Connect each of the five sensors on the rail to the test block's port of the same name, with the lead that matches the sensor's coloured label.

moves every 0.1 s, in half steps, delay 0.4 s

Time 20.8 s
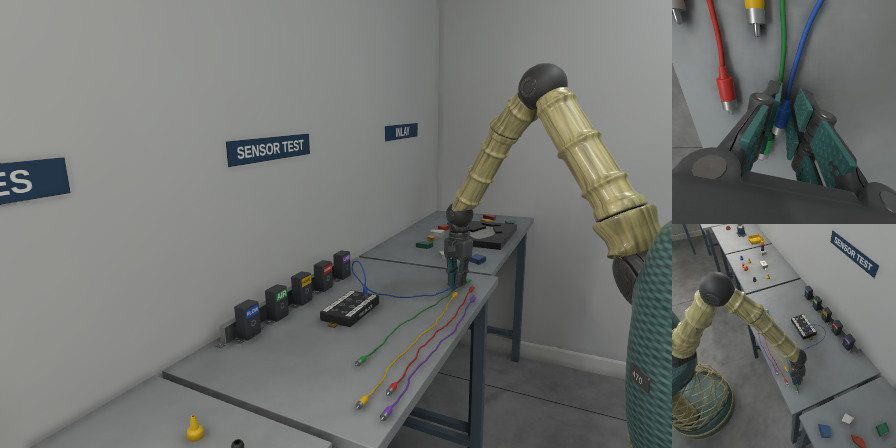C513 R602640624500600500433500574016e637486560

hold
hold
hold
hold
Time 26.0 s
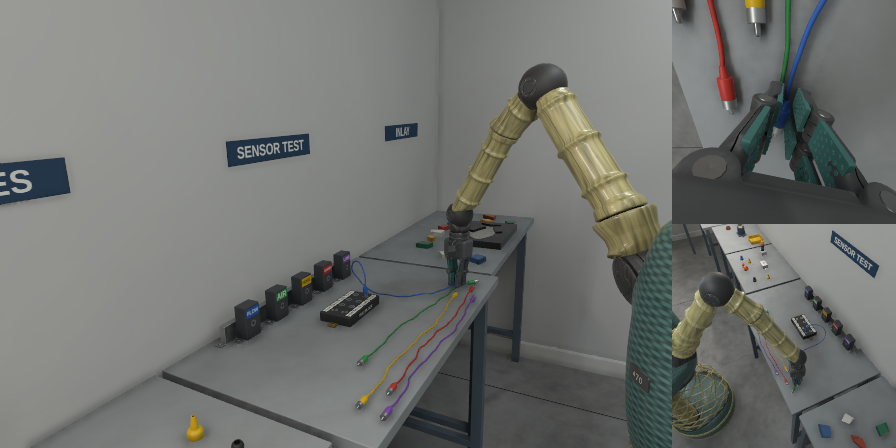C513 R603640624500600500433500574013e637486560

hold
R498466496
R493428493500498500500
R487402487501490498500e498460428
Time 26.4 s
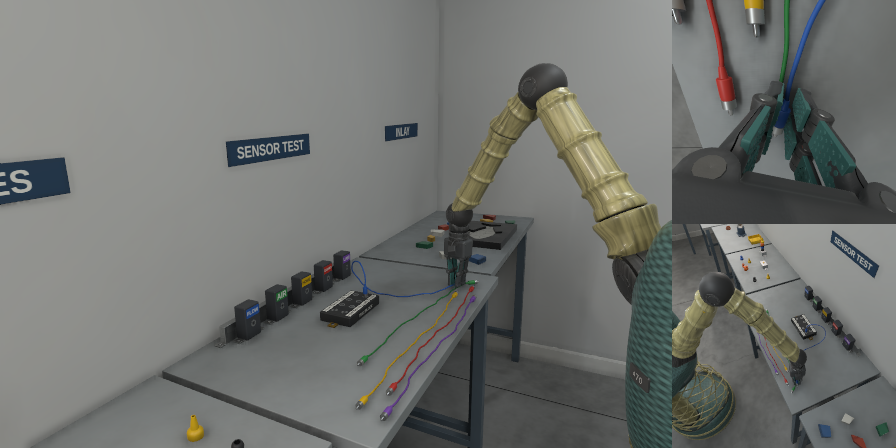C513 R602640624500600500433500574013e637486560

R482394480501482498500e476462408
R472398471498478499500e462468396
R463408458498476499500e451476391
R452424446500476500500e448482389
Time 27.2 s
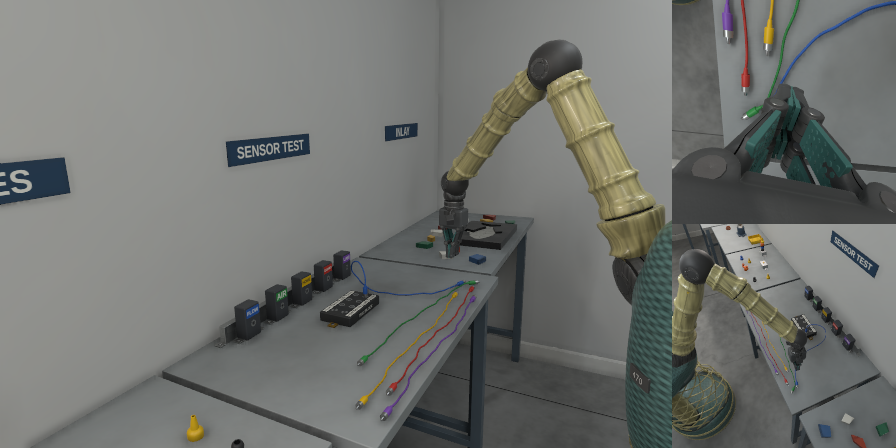C513 R596611618500600500422500562000e631475533

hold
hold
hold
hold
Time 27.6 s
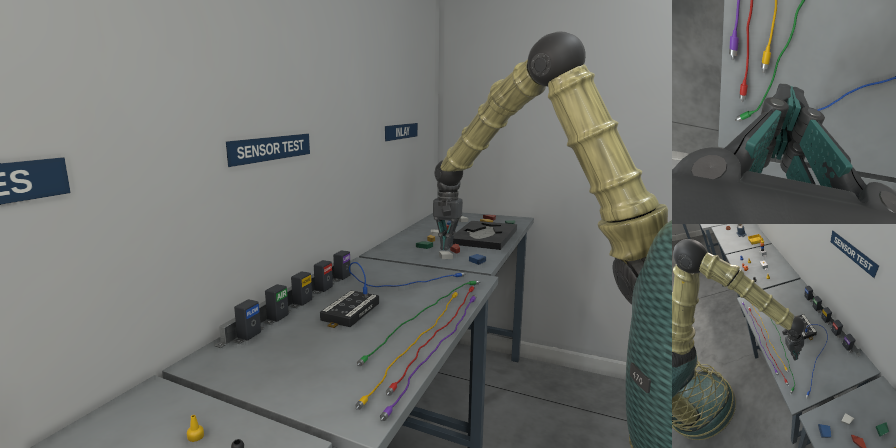C513 R590604612500600500416500555000e627473522

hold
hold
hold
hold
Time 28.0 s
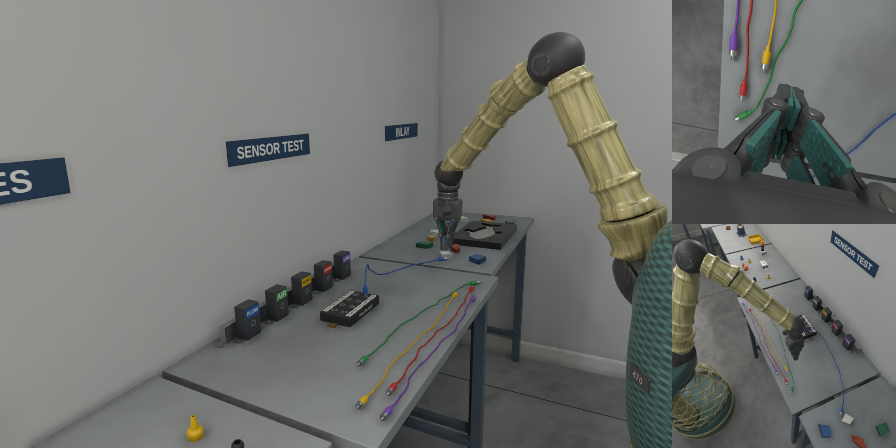C513 R590604611500600500417500555000e627473523

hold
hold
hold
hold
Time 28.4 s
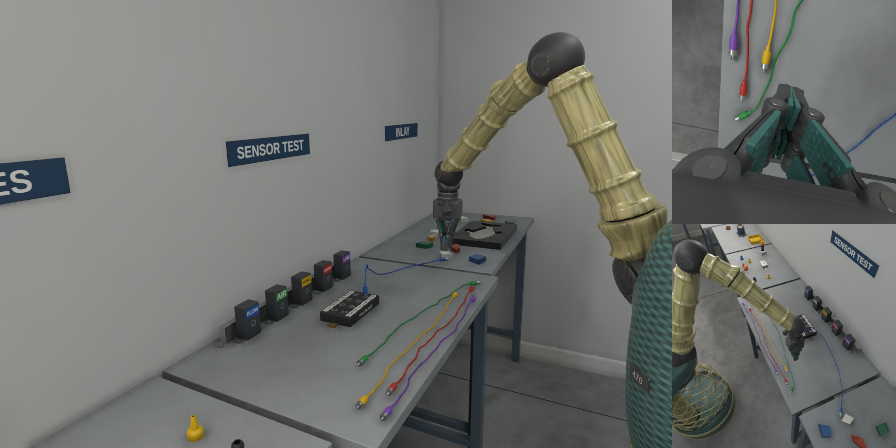C513 R590604611500600500417500555000e627473523

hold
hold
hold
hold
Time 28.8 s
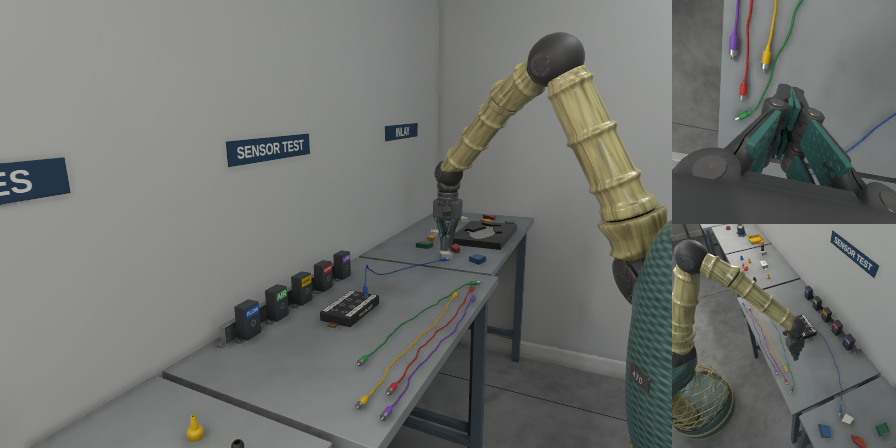C513 R590604612500600500417500555000e627473523

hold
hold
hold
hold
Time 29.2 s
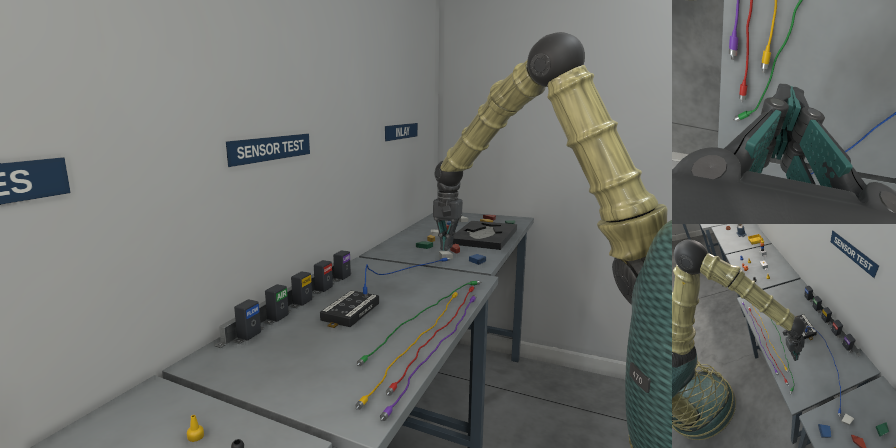C513 R590604612500600500417500555000e627473523

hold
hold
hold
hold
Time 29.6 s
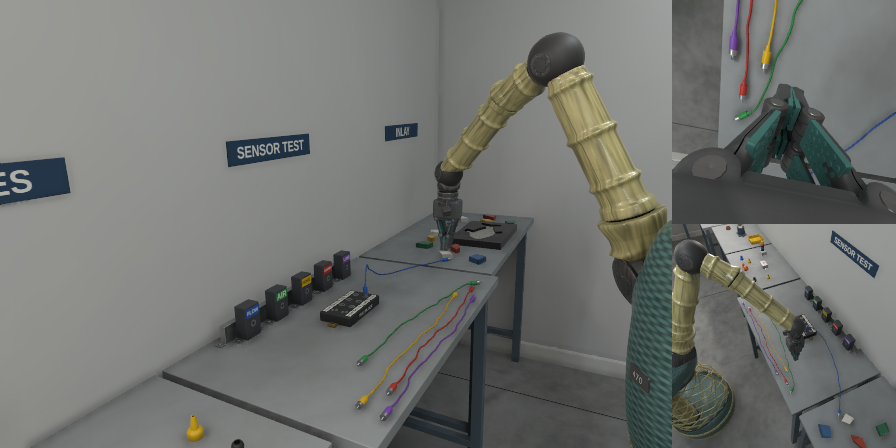C513 R590604612500600500417500555000e627473523

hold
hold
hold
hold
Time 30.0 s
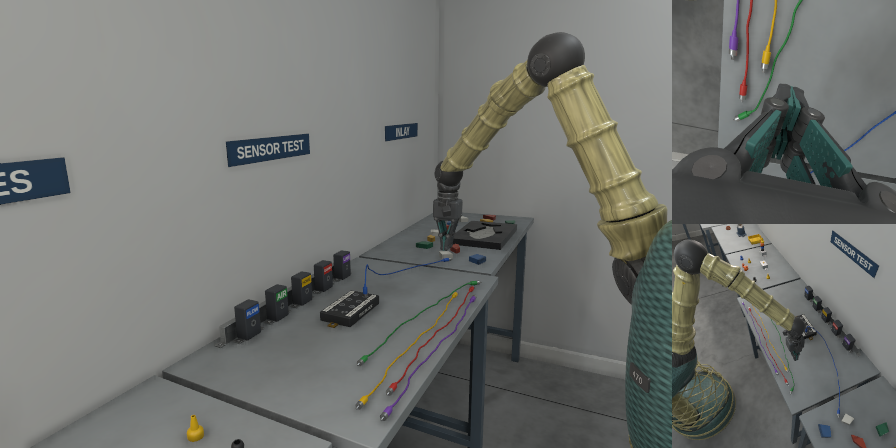C513 R590604612500600500417500555000e627473523

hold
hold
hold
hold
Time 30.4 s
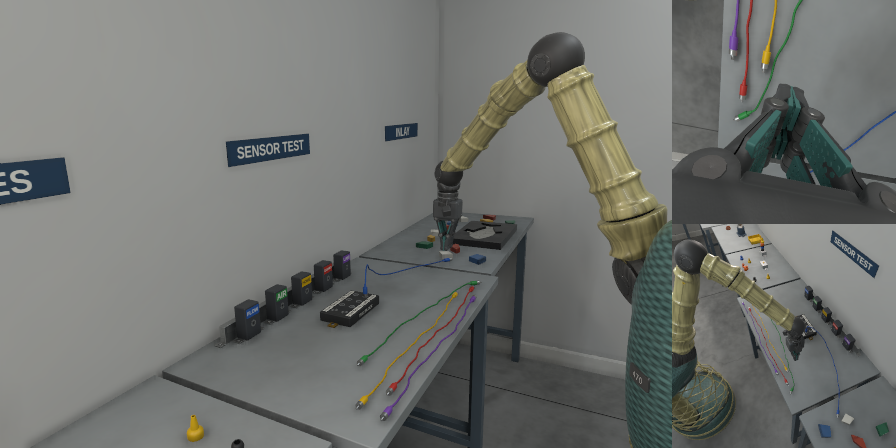C513 R590604612500600500417500555000e627473523

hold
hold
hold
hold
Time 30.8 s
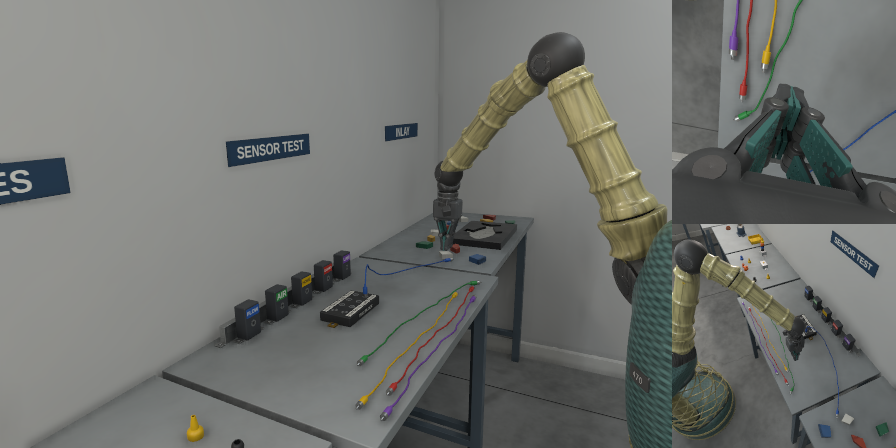C513 R590604612500600500417500555000e627473523

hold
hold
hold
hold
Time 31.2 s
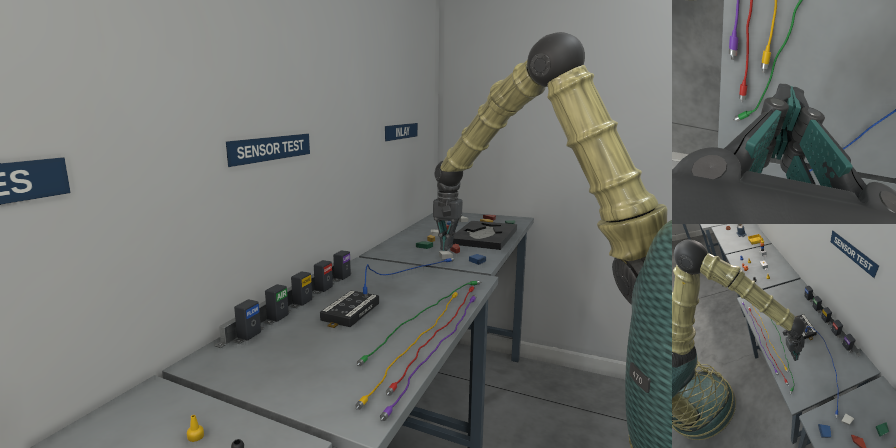C513 R590604612500600500417500555000e627473523

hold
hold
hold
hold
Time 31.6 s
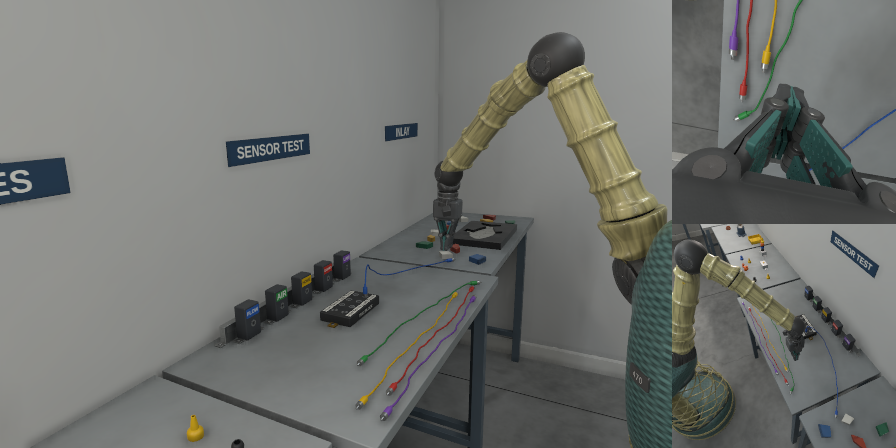C513 R590604612500600500417500555000e627473523

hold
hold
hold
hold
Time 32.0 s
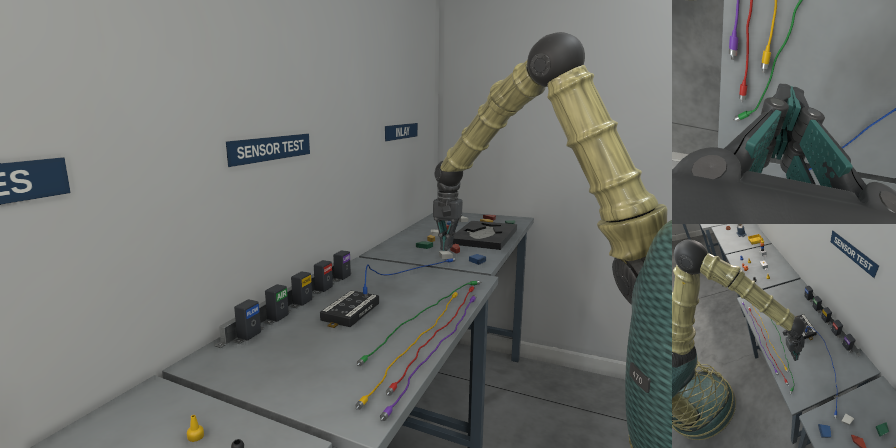C513 R590604612500600500417500555000e627473523

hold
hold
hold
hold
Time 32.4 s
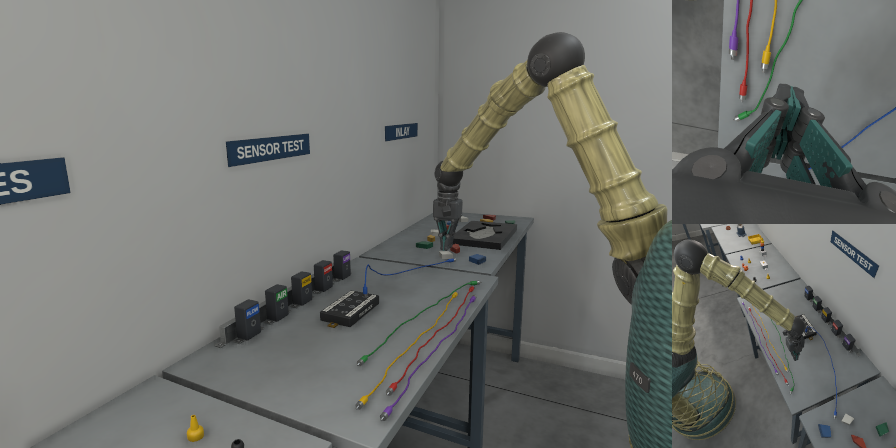C513 R590604612500600500417500555000e627473523

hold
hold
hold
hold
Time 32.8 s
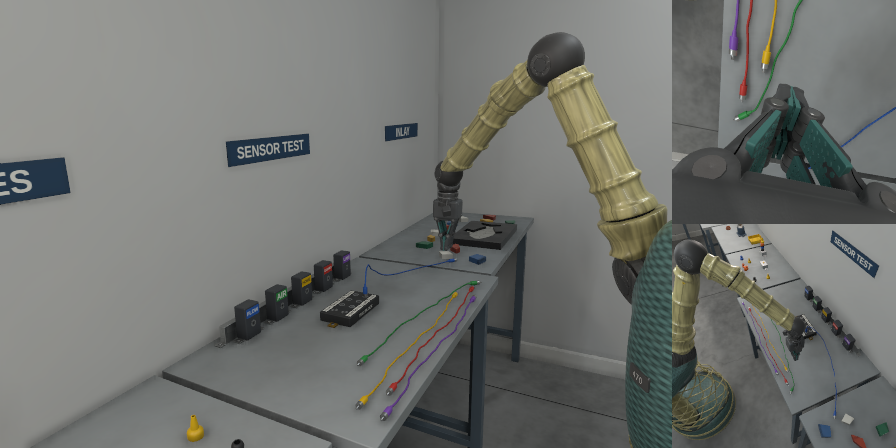C513 R590604612500600500417500555000e627473523

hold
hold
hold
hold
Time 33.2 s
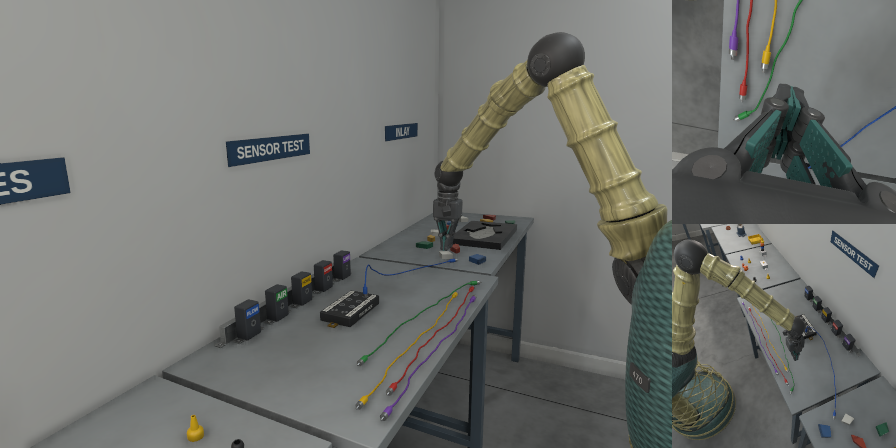C513 R590604612500600500417500555000e627473523

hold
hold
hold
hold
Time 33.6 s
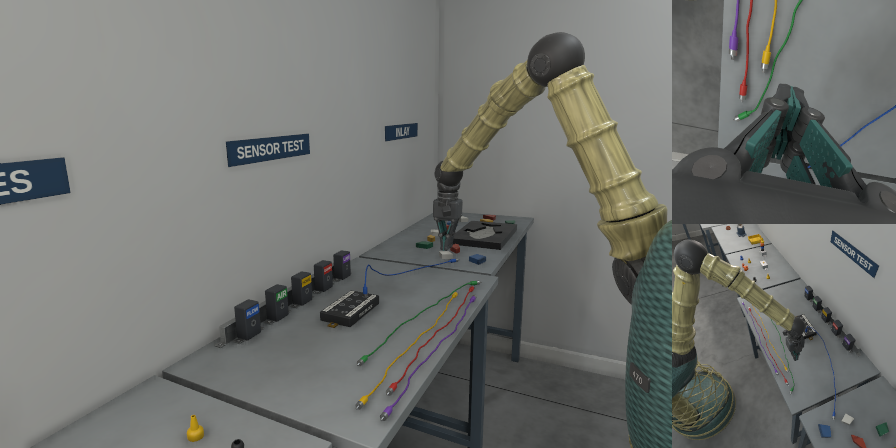C513 R590604612500600500417500555000e627473523

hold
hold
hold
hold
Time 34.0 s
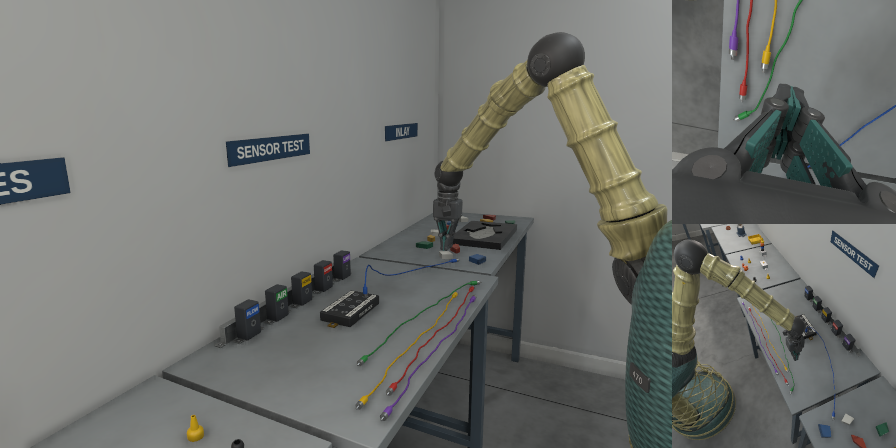C513 R590604612500600500417500555000e627473523

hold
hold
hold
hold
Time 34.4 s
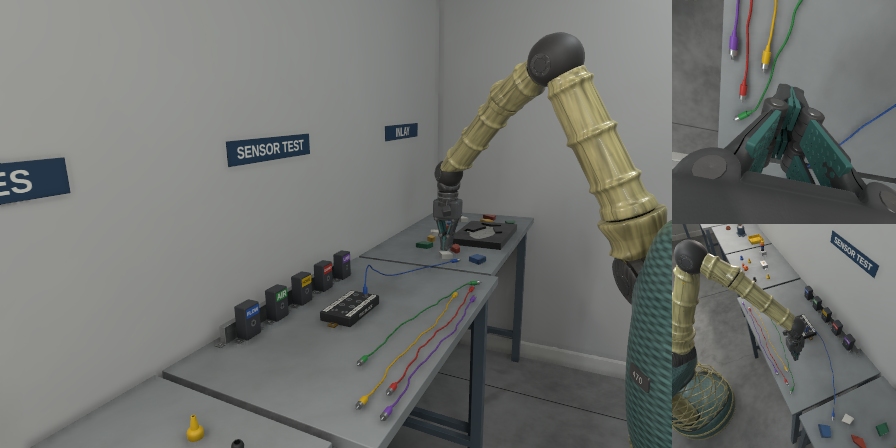C513 R590604612500600500417500555000e627473523

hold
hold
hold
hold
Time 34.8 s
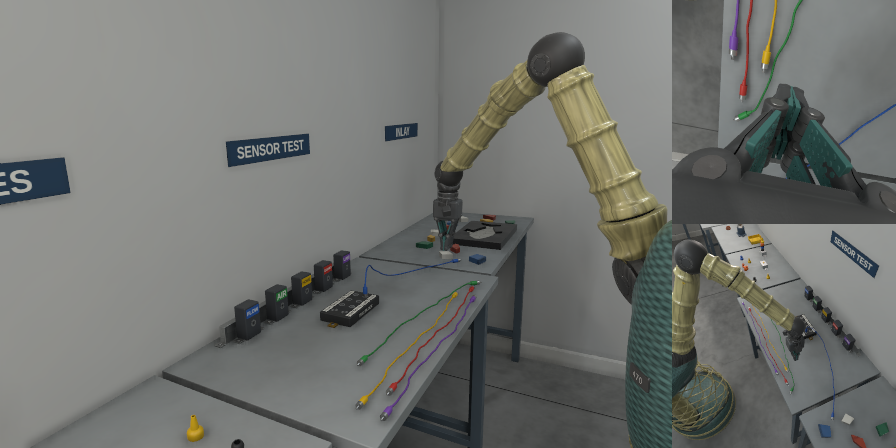C513 R590604612500600500417500555000e627473523

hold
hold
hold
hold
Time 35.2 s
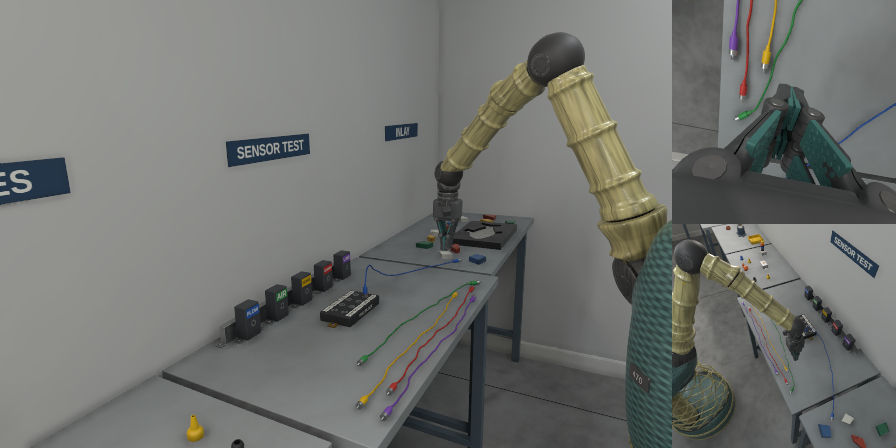C513 R590604612500600500417500555000e627473523

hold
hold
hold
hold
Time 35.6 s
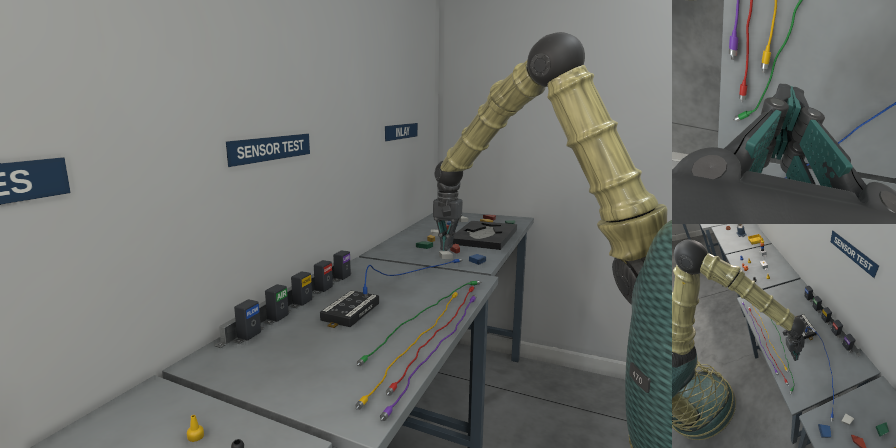C513 R590604612500600500417500555000e627473523

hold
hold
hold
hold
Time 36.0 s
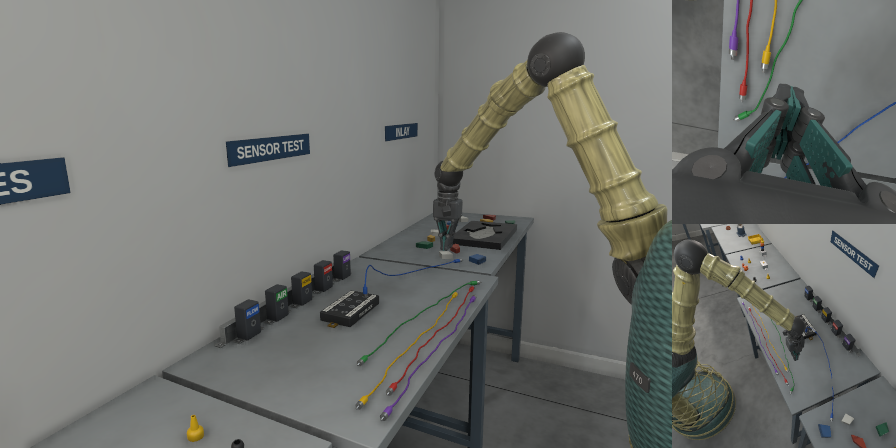C513 R590604612500600500417500555000e627473523

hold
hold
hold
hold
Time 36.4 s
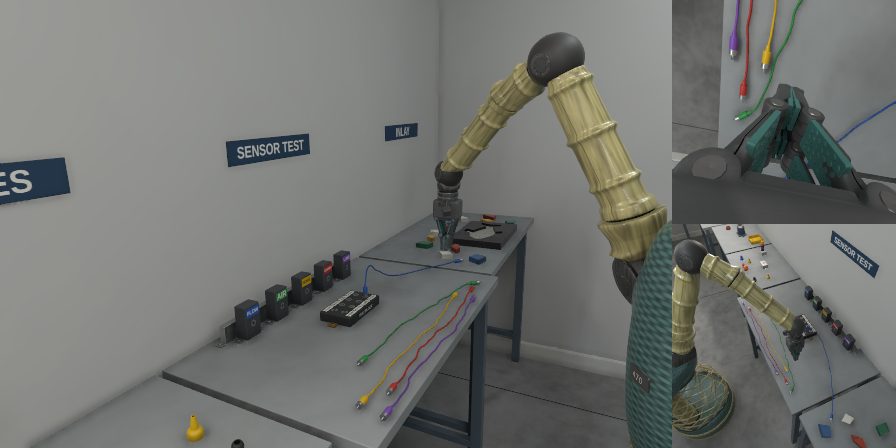C513 R590604612500600500417500555000e627473523

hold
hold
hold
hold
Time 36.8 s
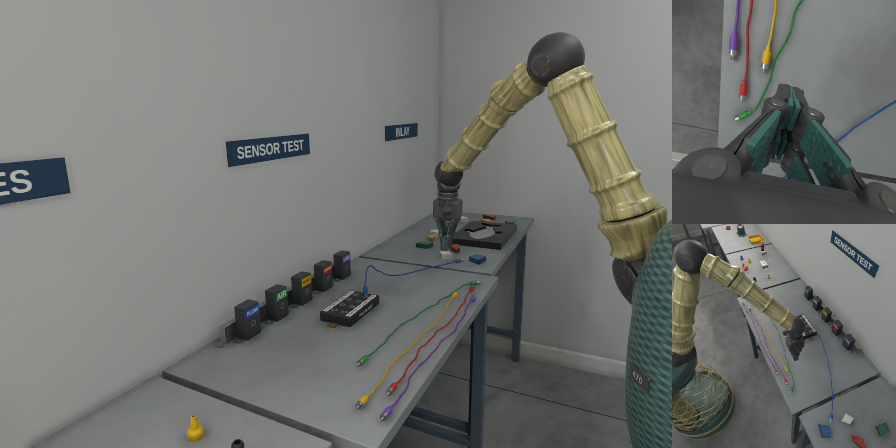C513 R590604612500600500417500555000e627473523

hold
R507498532500504500512
R514498565500508500534
R517502592500512500500
R520502601500516500534
R521498604500518500500
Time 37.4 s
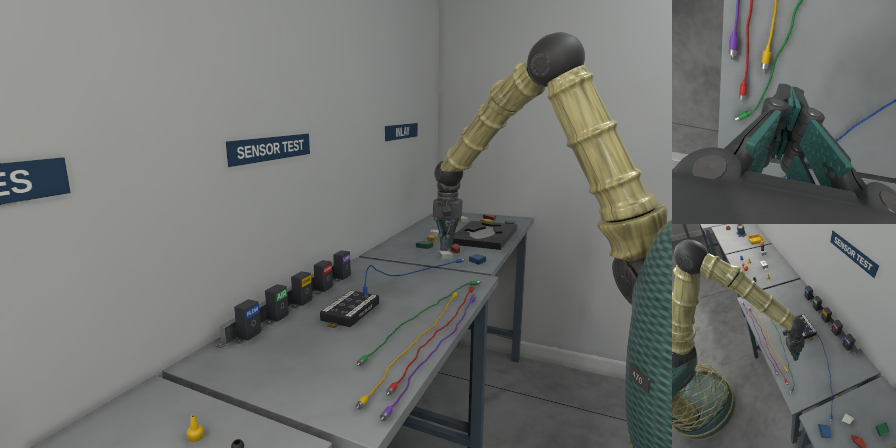C513 R590604612500600500417500555000e627473523

R521496604502518501533
R522498605503518499500
R522500602501518498521
R518500597500516500500
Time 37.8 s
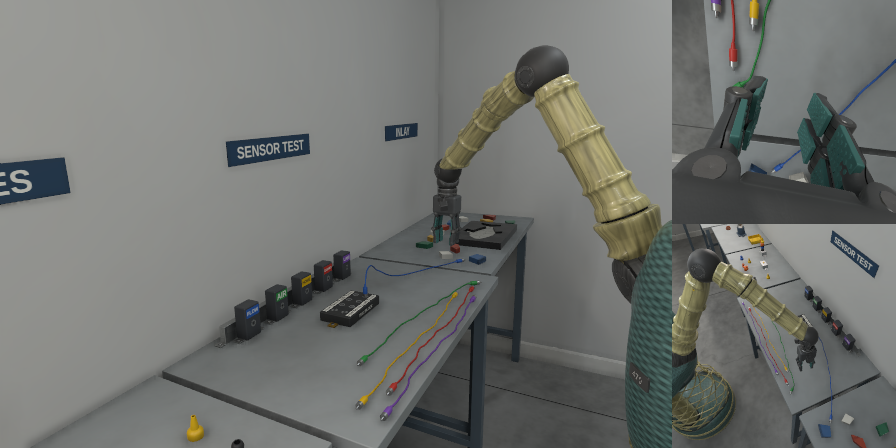C513 R594604633500600499423500564056e625478535

R517498589502512501500
R516498569503508499500
R510496548503504499500
R505496525
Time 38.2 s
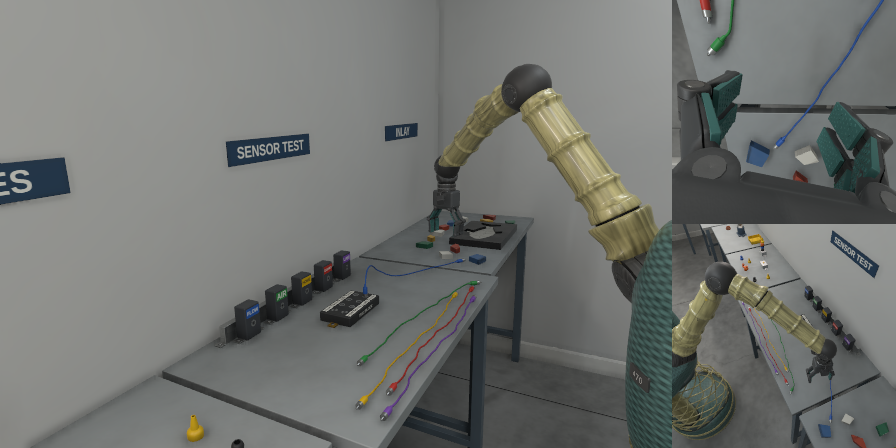C513 R599604656501600499433501574091e623486551

R503496507
R501496496502500501500
R499496494
hold
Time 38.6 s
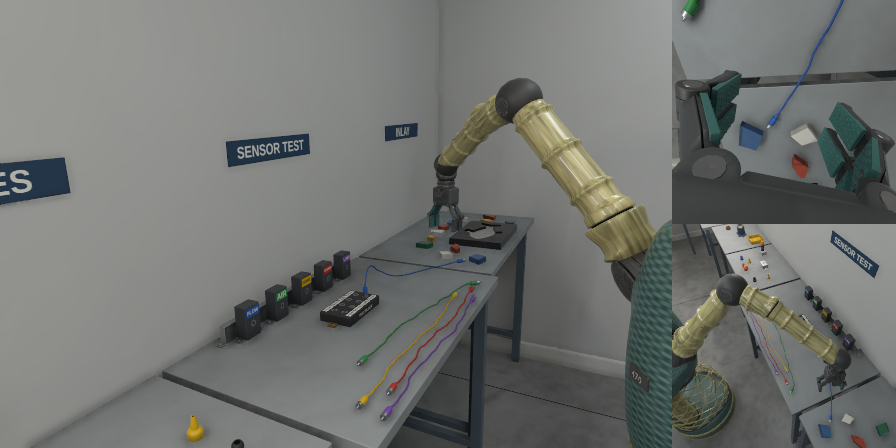C513 R602604671501600499437501577090e623493563

hold
hold
hold
R502502501
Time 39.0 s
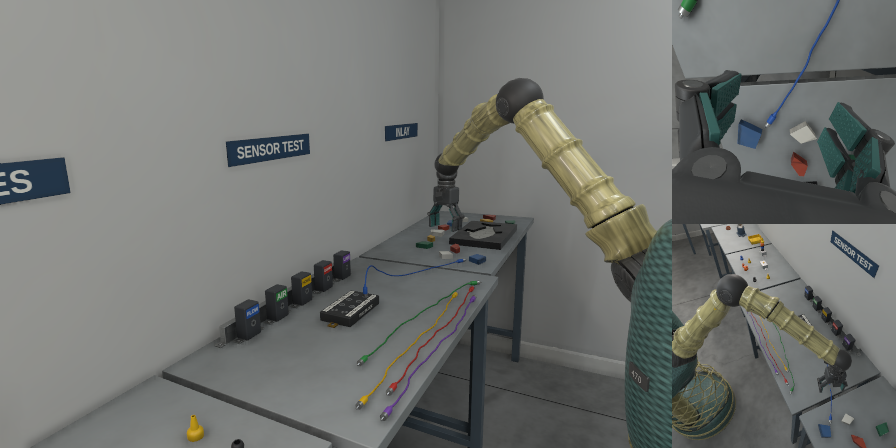C513 R603604671500600500437500577090e624493563

R503500499
hold
R501498498
hold
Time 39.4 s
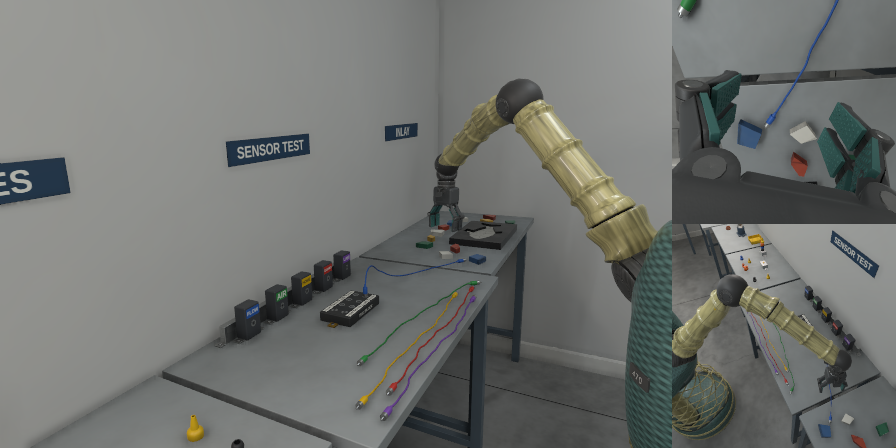C513 R603605671500600500437500577090e624494564

hold
hold
hold
hold
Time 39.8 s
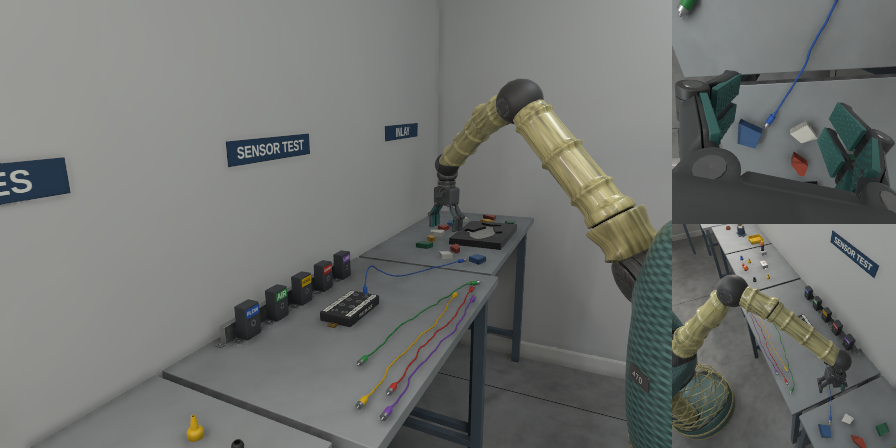C513 R603605671500600500437500577090e624494564

hold
hold
R521504515500506500500
R545508533500512500493
